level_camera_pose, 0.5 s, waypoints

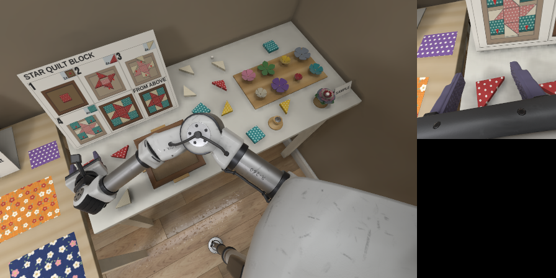R -403 765 239, -48 58 66, 81 -1 59, 71. Base. Camera 814, 3 92 39, 100 -3 0
R399691310452558566581499559071 B500500500

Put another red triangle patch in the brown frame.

R399698311452558566581499559055
